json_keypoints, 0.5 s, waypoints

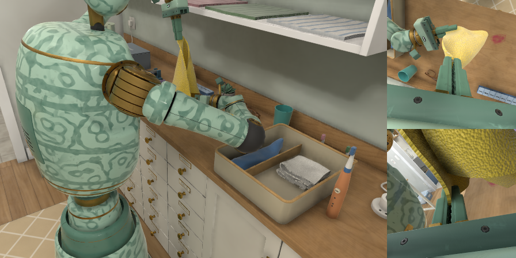R 407 28 127, -44 89 -10, 85 37 -37, 3. L 417 85 351, 0 -27 -96, 0 96 -27, 3. Base. Camera -200 -855 600, 52 70 -49, 81 -58 3
{"right": {"points": [459.4, -79.2, 139.1, 397.4, 23.8, 130.8, 416.9, 32.3, 122.4]}, "left": {"points": [416.7, 117.6, 466.8, 416.8, 95.8, 348.2, 416.8, 74.0, 354.4]}, "base": [0.0, 0.0, 0.000]}

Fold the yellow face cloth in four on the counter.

{"right": {"points": [459.8, -79.2, 140.0, 397.5, 23.7, 131.8, 417.5, 32.4, 123.2]}, "left": {"points": [416.7, 117.6, 466.9, 416.8, 96.2, 348.3, 416.8, 73.8, 354.6]}}
